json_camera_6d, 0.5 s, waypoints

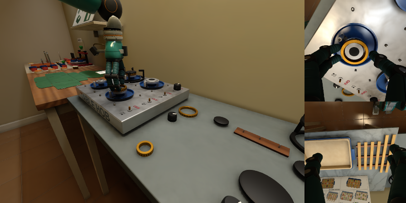R 399 106 -291, 0 90 44, -71 -31 63, 126, tips 0 -75 146, 12 74 147, -12 74 147. L -127 -66 458, 0 90 44, 9 -43 90, 55, tips 0 36 145, 12 -36 146, -12 -36 146. Base. Head 45 26. Camera 242, 0 -90 -44
{"right": {"position": [0.399, 0.106, -0.291], "rotation": [-0.707, 0.313, -0.634, -0.707, -0.312, 0.635], "gripper": 0.126, "thumb": [0.000, -0.075, 0.146], "index": [0.012, 0.074, 0.147], "middle": [-0.012, 0.074, 0.147]}, "left": {"position": [-0.127, -0.066, 0.458], "rotation": [-0.996, -0.043, 0.078, 0.089, -0.433, 0.897], "gripper": 0.055, "thumb": [0.000, 0.036, 0.145], "index": [0.012, -0.036, 0.146], "middle": [-0.012, -0.036, 0.146]}, "base": [0.000, 0.000, 0.000], "head": [0.787, 0.453]}

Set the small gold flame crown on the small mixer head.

{"right": {"position": [0.399, 0.106, -0.291], "rotation": [-0.707, 0.314, -0.633, -0.707, -0.312, 0.635], "gripper": 0.126, "thumb": [0.000, -0.075, 0.146], "index": [0.012, 0.074, 0.147], "middle": [-0.012, 0.074, 0.147]}, "left": {"position": [-0.101, -0.073, 0.396], "rotation": [-0.998, -0.037, 0.055, 0.066, -0.435, 0.898], "gripper": 0.062, "thumb": [0.000, 0.041, 0.145], "index": [0.012, -0.039, 0.146], "middle": [-0.012, -0.040, 0.146]}, "base": [0.000, 0.000, 0.000], "head": [0.784, 0.453]}
